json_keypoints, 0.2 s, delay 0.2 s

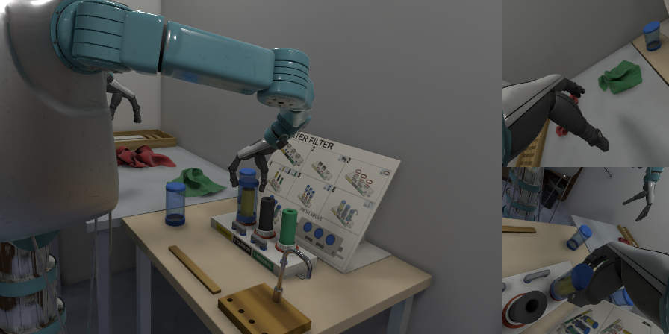R 486 -239 140, 0 0 -100, -19 98 0, 62, tips 15 8 125, 21 85 125, 4 86 126. L 459 237 246, 0 0 -100, -100 0 0, 96, tips 15 12 123, 21 -106 124, 4 -106 125. Base. Camera -364 -775 480, 81 51 -28, 55 -83 7
{"right": {"points": [485.9, -238.8, 259.9, 494.1, -279.2, 139.9, 478.6, -198.4, 139.9], "thumb": [15.3, 8.2, 124.5], "index": [21.4, 85.4, 125.4], "middle": [3.6, 85.5, 125.7]}, "left": {"points": [458.8, 237.0, 366.4, 400.8, 237.0, 246.4, 516.8, 237.1, 246.4], "thumb": [15.2, 12.0, 123.1], "index": [21.2, -105.7, 124.2], "middle": [4.1, -106.2, 125.3]}, "base": [0.0, 0.0, 0.000]}

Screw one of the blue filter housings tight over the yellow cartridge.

{"right": {"points": [485.1, -239.4, 259.8, 522.7, -258.1, 140.0, 448.5, -221.7, 139.5], "thumb": [15.2, 8.1, 124.4], "index": [21.4, 86.2, 125.4], "middle": [3.6, 85.7, 125.7]}, "left": {"points": [459.0, 237.3, 366.4, 401.0, 237.1, 246.4, 517.0, 237.1, 246.4]}, "base": [0.0, 0.1, 0.000]}
